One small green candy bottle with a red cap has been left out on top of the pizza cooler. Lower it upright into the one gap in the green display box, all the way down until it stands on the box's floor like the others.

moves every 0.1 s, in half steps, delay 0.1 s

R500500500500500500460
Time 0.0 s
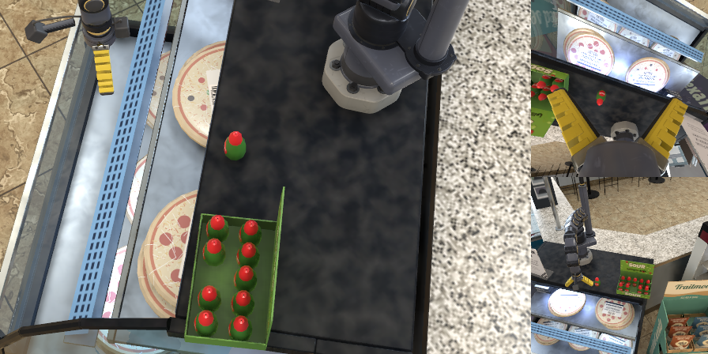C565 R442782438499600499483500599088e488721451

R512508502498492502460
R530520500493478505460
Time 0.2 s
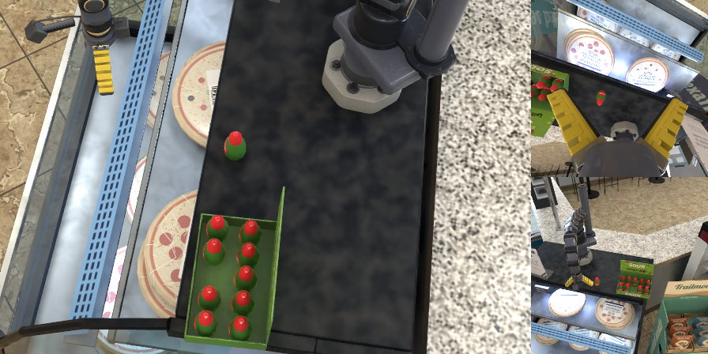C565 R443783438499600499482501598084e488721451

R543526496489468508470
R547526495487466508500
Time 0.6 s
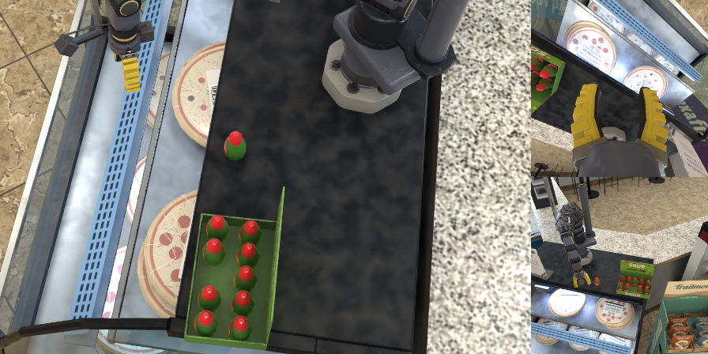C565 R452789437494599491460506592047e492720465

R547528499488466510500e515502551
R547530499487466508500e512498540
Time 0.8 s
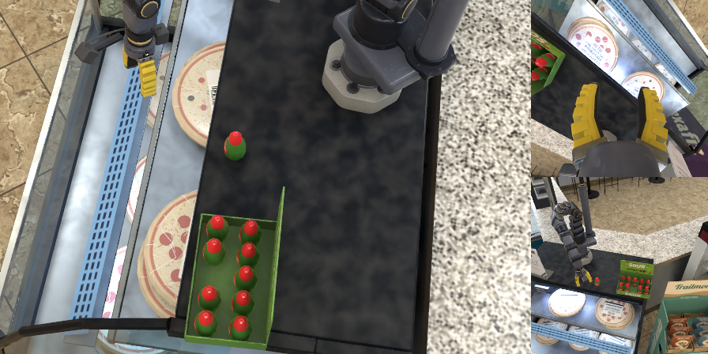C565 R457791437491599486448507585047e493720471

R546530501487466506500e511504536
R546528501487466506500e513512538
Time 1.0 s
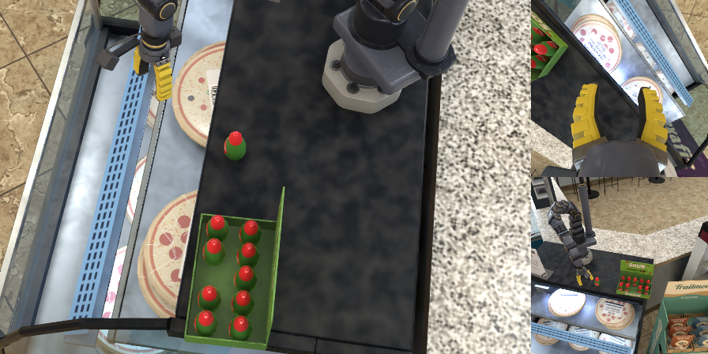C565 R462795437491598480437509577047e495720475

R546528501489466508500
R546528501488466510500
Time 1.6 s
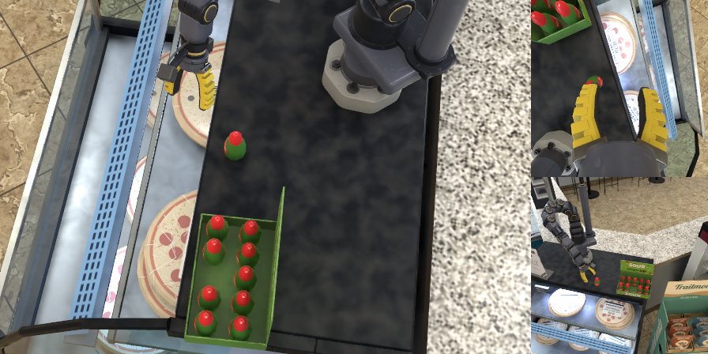C565 R477805437492593464411510545047e498726486

R545528499489466508500
R545530499489466508500
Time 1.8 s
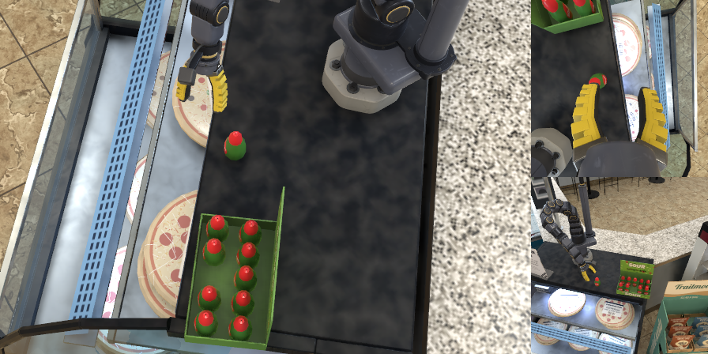C565 R482808437494591460406508533047e499728489

R543532498487466508500
R545534499489466508500
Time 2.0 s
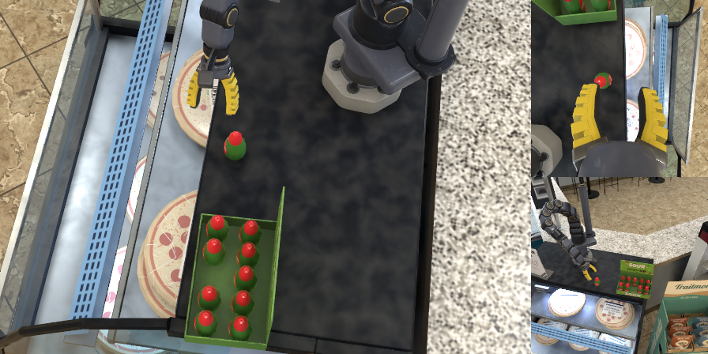C565 R487811437497589455402506520047e499731491

R535534495489466508500
R529540492489466508500
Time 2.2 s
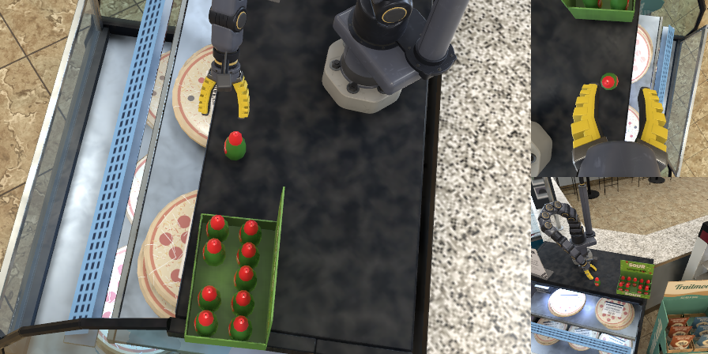C565 R492815437500587451400504506047e498735493

R521532493491476507500
R510514498495490503500
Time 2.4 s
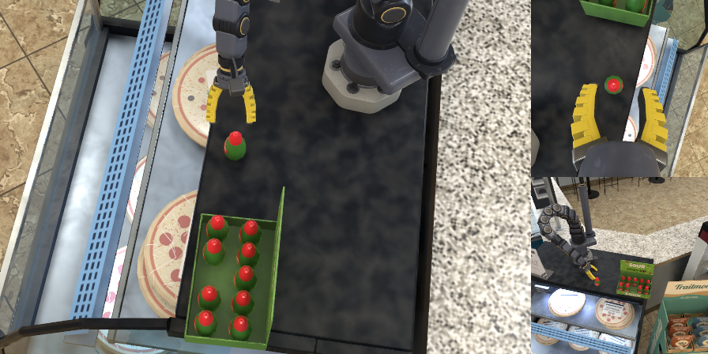C565 R495820436504585448400501494047e497740494

hold
hold
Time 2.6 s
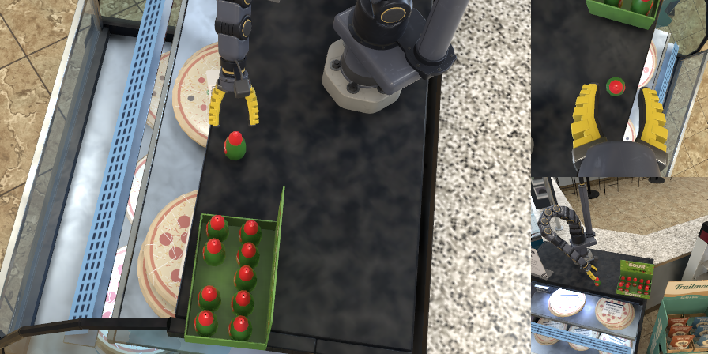C565 R495821435504585447400500492047e496742494

R504520501
R508538501
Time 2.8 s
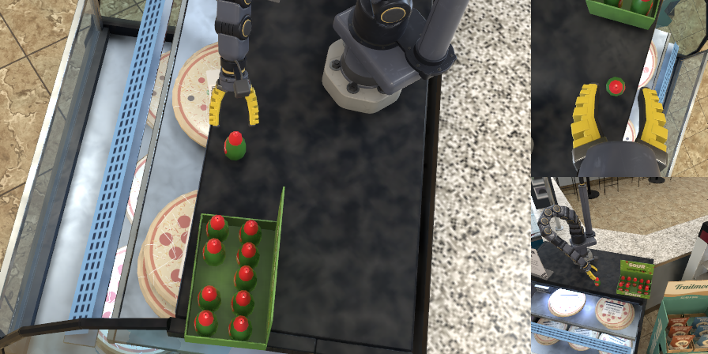C565 R495821435504585447400500492047e496742494

R508542497
R503538492e473508435
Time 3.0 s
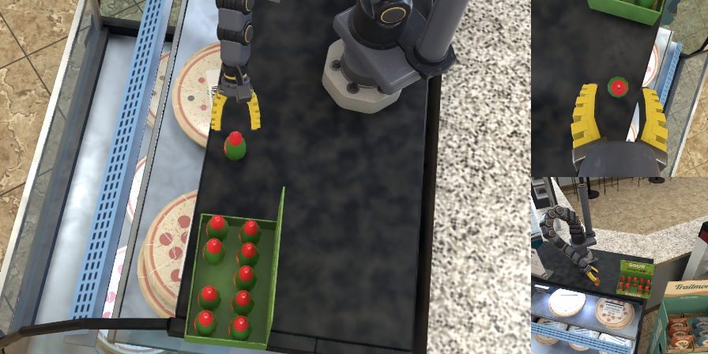C565 R496826435504585447400500492047e492742488

R501532492e480516455
R501524494500500500500e487512462
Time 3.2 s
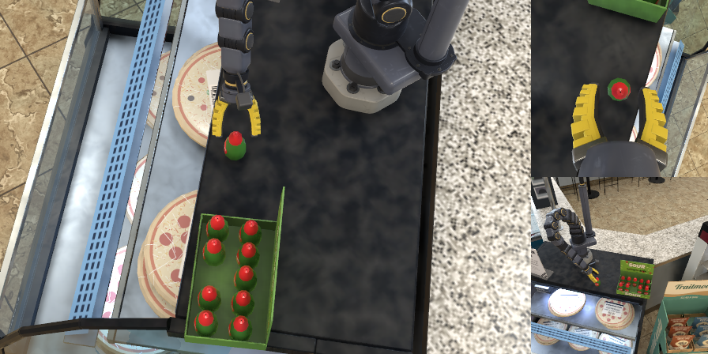C565 R497830434504585447400500491047e489742481

R500514498
hold
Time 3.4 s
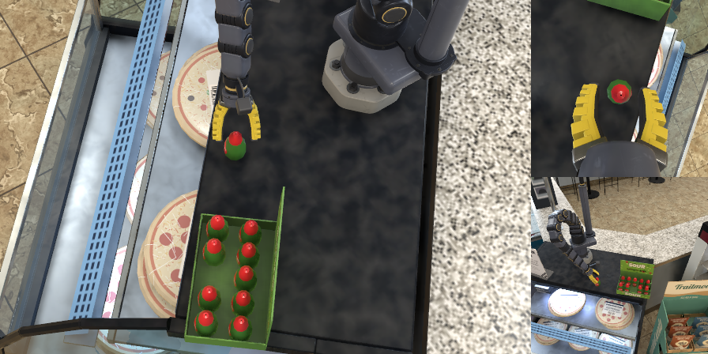C565 R497832434505585447400500491047e488744476

hold
R500500500500500500460
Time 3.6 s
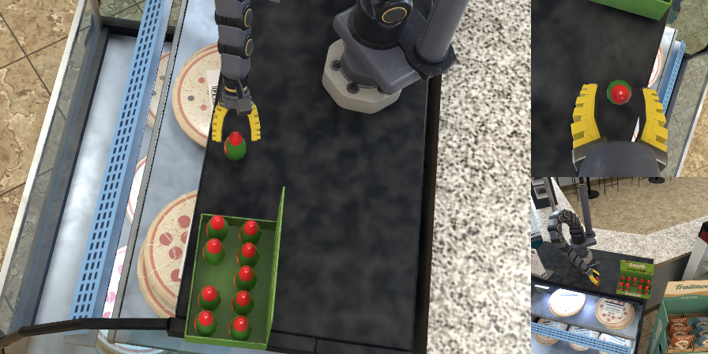C565 R497832434504585447400500491047e487744475

R500500500500500500460
R500500500500500500460
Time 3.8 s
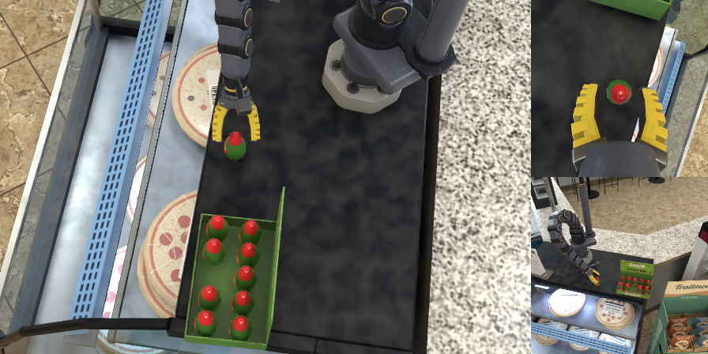C565 R497832434504585447400500491040e487744475

R500500500500500500471
hold
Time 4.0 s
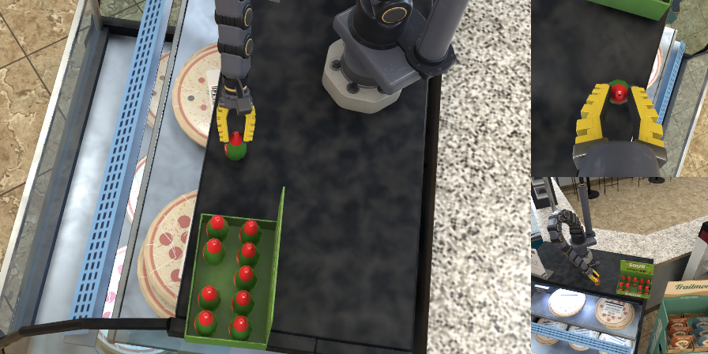C565 R496832434504585447400500491017e488744476

hold
hold
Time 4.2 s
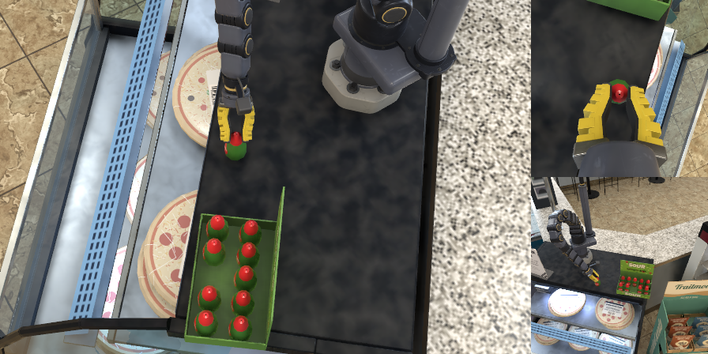C565 R496832434504585447400500491014e488744476

hold
R500478486502502498500
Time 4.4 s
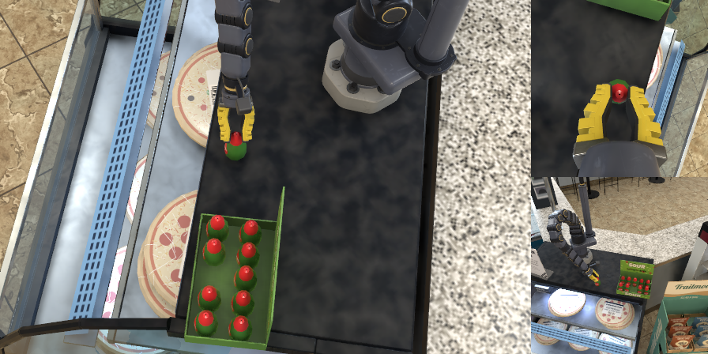C565 R496832434504584447400500491014e488744476

R498452469502506498500
R496440447500510500500
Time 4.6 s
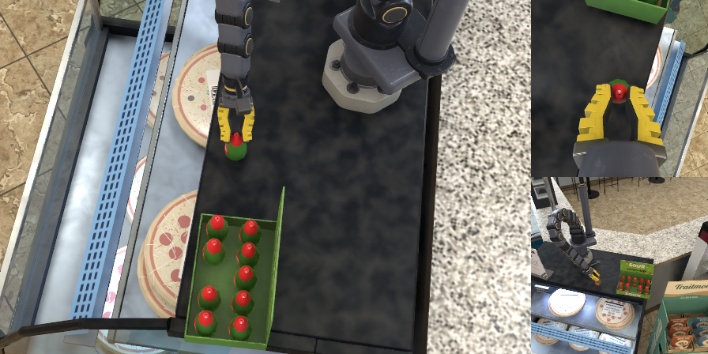C565 R496828432504585447400500493013e489743476

R496440431500516500500
R494444420500518500500
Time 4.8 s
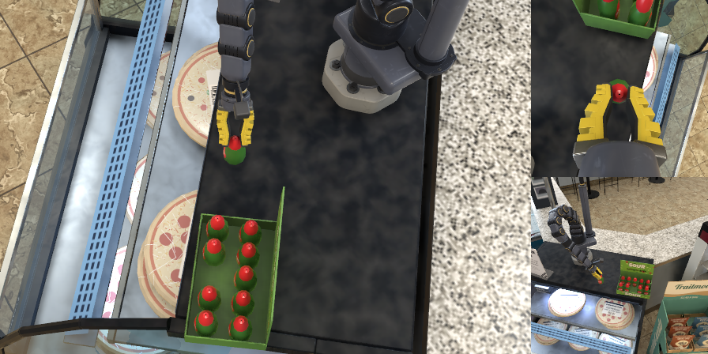C565 R496822425501585447400500497013e492737474

R492450416500518500500
R491456412500518500500
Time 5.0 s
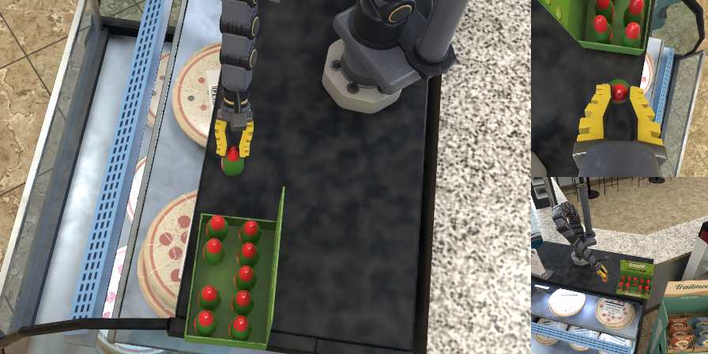C565 R495816416498585448400500504013e495731466

R489462409500518500500
R489468407500518500500
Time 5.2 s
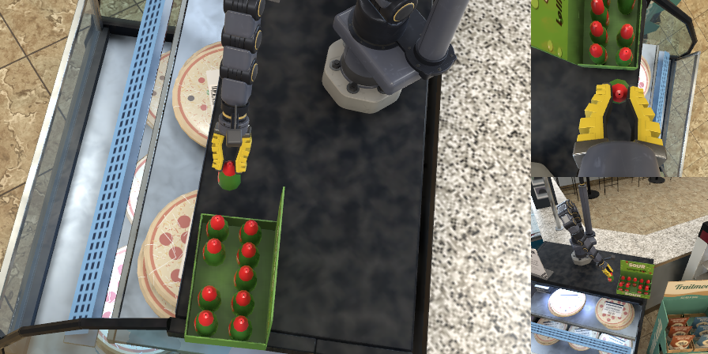C565 R494811406494585448401500511013e499727458

R485474407500518500500
R486484405500518500500
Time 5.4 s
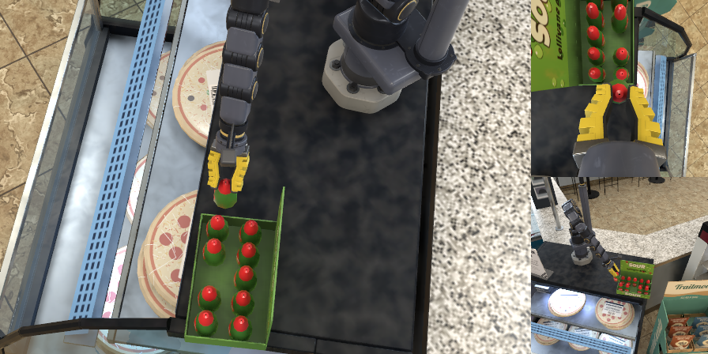C565 R493808396491585448402500518013e502724449

R484494405500518502500
R485510411500516502500
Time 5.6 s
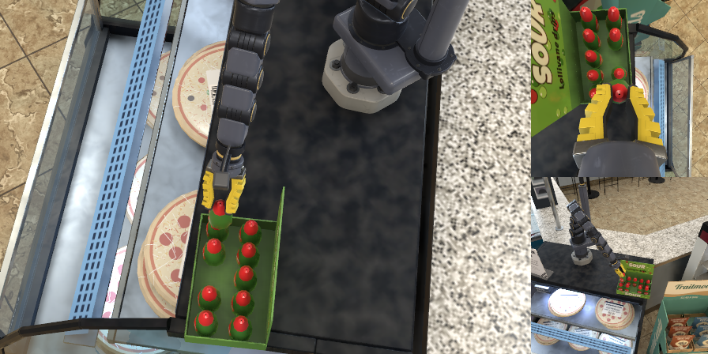C565 R492806385488585449403501525013e504724440

R486520419500514502500
R488532442500510502500
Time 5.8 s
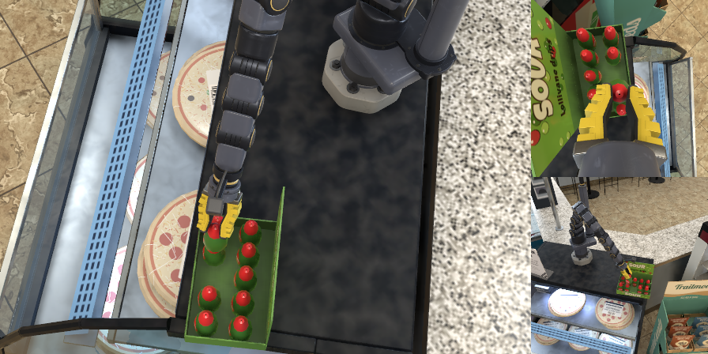C565 R490807375484585450405500530013e506726431

R493536467500506502500
R494524487
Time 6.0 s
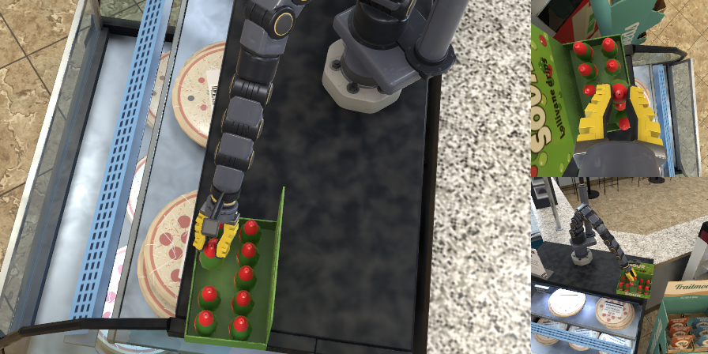C565 R489811369482585450406500533013e507729423

R498508498
hold
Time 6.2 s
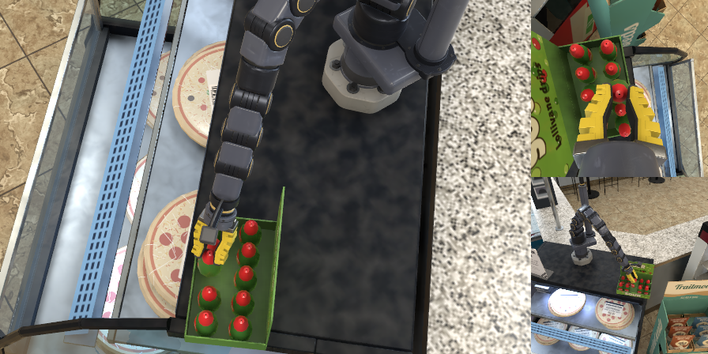C565 R489813368482585450406500534013e508732420

hold
hold
R502520502
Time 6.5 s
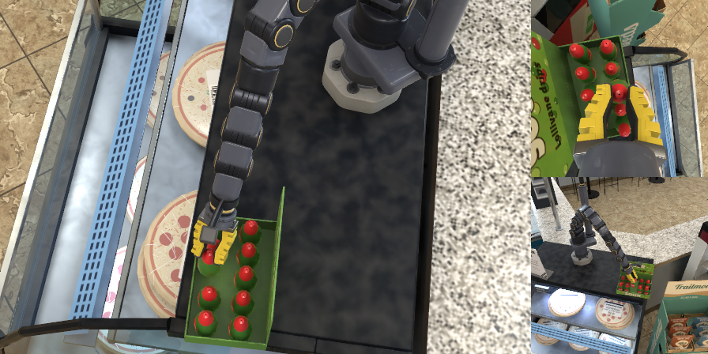C565 R489813368482585450406500534013e508732420

R504542503
R504550503
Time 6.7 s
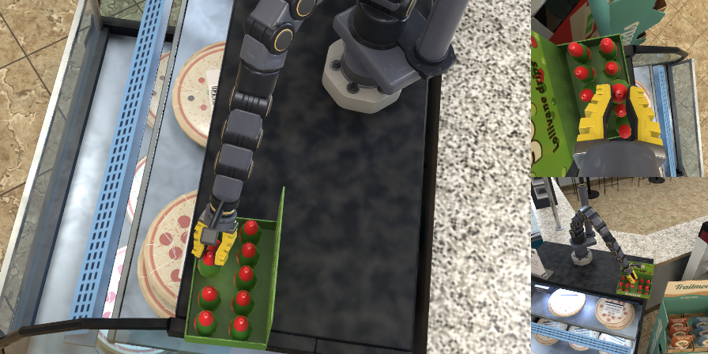C565 R489816368482585450406500534013e508733420

R502550500
R500546500
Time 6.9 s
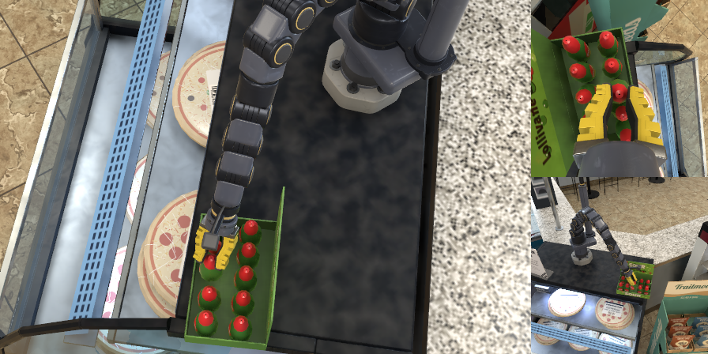C565 R490822368482585450406500534013e508736417

R498538500
R500532500
